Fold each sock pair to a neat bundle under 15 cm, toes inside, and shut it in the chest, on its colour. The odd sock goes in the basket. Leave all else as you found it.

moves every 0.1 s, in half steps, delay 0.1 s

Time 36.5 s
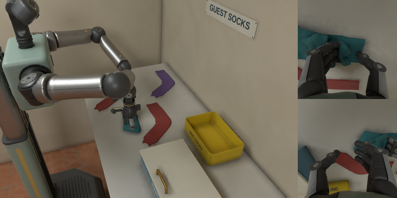C536 R471728504498600506472493596039t500471645i523527646m500527646r477527646e468619435 L464751561502600495473505596043t500532645i523471646m500471646r477471646e420642611

R498462476 L498504495r500504500
R496452469 L498504495t500495500i500504500m500504500r500504500
R497452463 L498504495t500495500i500504500m500504500r500504500
R498456459 L498504495t500495500i500504500m500504500r500504500e505498491
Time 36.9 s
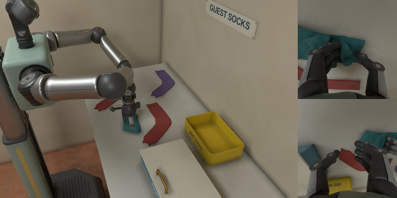C536 R471718497499600507472493596039t500471645i523527646m500527646r477527646e464615426 L465751560502600495473506596032t500526645i523477646m500476646r477476646e420642610

R500462453 L498504495t500495500i500504500m500504500r500504500
R502470448e473486456 Lt500496500i500504500m500504500r500504500
R501476449 L497504497t500496500i500504500m500504500r500504500
R501482462 L497504497t500496501i500504501m500504501r500504501
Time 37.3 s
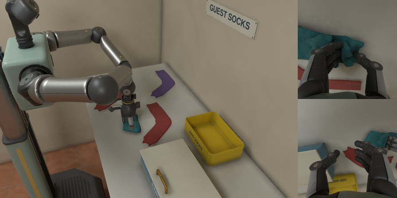C536 R472712487498600507472493596039t500471645i523527646m500527646r477527646e460612417 L465751559502600494472506596024t500522645i523481646m500480646r477480646e421641610

R499488478 L497504497t500496501i500504501m500504501r500504501
R499496491 L497504497t500496500i500504500m500504500r500504500
L497504497t500494500i500505500m500505500r500505500
L497504497t500494500i500505500m500505500r500505500
